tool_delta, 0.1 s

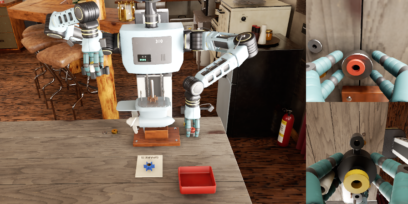R -241 388 995, 0 100 0, 2 0 100, 41, tips 19 -29 131, 19 29 131, -19 28 130, -19 -28 131. L 144 697 1008, 0 100 0, -2 0 -100, 45, tips 19 31 131, 19 -30 131, -19 -30 131, -19 30 131. Base. Camera 714, -2 48 88, 100 4 0

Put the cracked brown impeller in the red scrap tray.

R500500500500500500485t500513497i502477493m502477492r502523492 L500500499500500500506t500503500i500496500m500496500r500503500 B500500500
